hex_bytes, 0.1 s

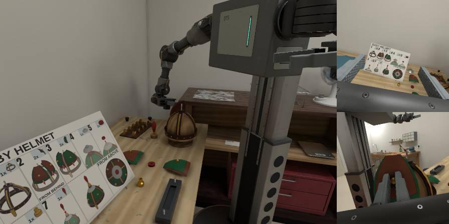R 48 346 1133, 54 -10 -83, -84 -11 -53, 12. L 227 28 394, -96 14 25, 26 1 97, 110. Base. Camera 524, 0 33 94, 100 -1 0

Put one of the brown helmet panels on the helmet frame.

7CA86B8468047F3803FFF800800800800800800000800800800
